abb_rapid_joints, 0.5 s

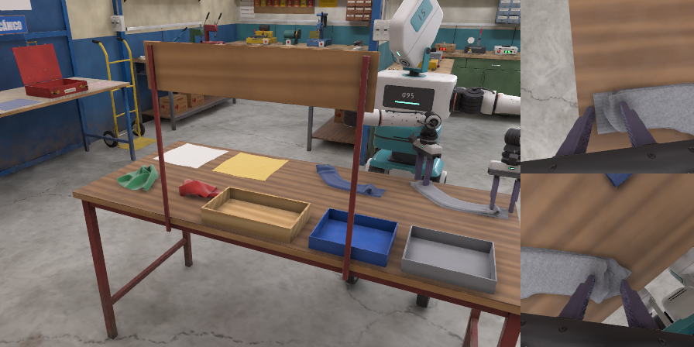R joints 82 -10 -94 102 82 -89 160, 248 120 827, 0 0 -100, -73 -68 0, 50. L joints 71 91 -83 123 78 -72 41, 370 416 828, 18 2 -98, 12 -99 1, 50. Torso joints 314. Base. Camera 1952 311 1523, -80 -46 -39, -50 87 0
T_ROB_R: MoveAbsJ [81.7,-10.5,-94.2,102.3,81.5,-88.9,160.2], vmax, fine, tool0;
T_ROB_R: g_MoveTo 50.0;
T_ROB_L: MoveAbsJ [71.4,91.2,-82.9,122.6,77.6,-72.0,40.6], vmax, fine, tool0;
T_ROB_L: g_MoveTo 50.4;
Set_torso [313.7];
Set_base [0.0,0.0,0.0];

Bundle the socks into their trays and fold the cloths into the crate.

T_ROB_R: MoveAbsJ [85.9,-6.0,-87.4,106.1,87.0,-93.8,159.0], vmax, fine, tool0;
T_ROB_L: MoveAbsJ [75.7,90.8,-76.7,123.7,83.2,-81.0,40.5], vmax, fine, tool0;
Set_base [-0.1,-0.1,0.0];
